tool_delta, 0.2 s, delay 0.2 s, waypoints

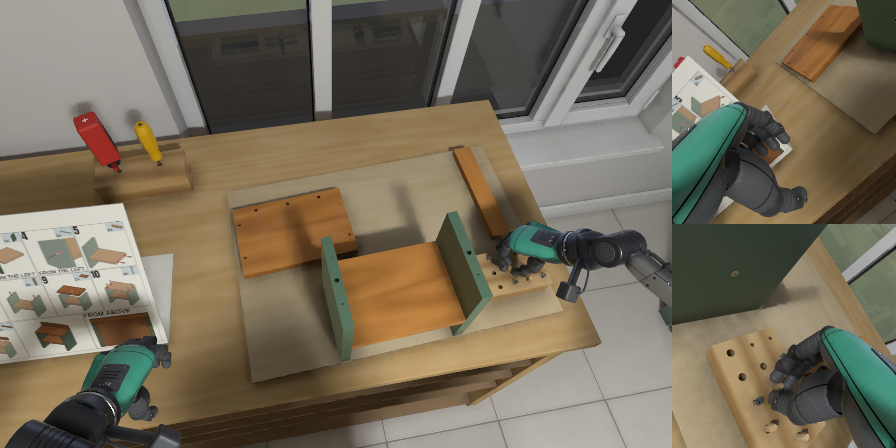R 350 819 378, 0 100 -1, -74 0 67, 7, tips 15 36 124, 24 57 126, 6 57 126, -10 40 67, -21 39 60. L -254 694 131, 0 100 0, -3 0 -100, 52, tips 15 -13 125, 20 -80 126, 4 -80 125, -13 -80 121, -27 -83 110. Base. Camera 880, 1 87 50, 100 -1 0

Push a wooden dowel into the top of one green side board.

R500499497500500499494t500504500i500494500m500494500r500500500l500500499 L500500500501500499501t500500500i500500500r500500500l500500500 B500500500
